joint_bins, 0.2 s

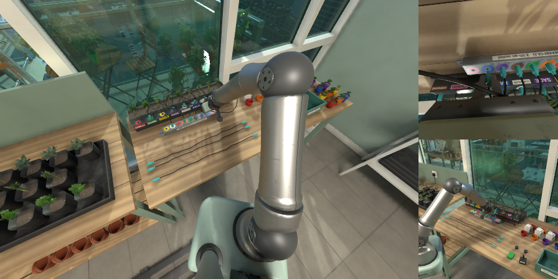R joints -12 38 17 103 -7 7 -10, 609 297 67, 44 36 -82, -63 78 0, 13. Torso joints 467. Base. Head 11 56. Camera 2 164 667, 55 11 -83, 20 -98 0

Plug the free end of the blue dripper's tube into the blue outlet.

127 130 127 128 128 126 128 1 128 128 128 128 128 128
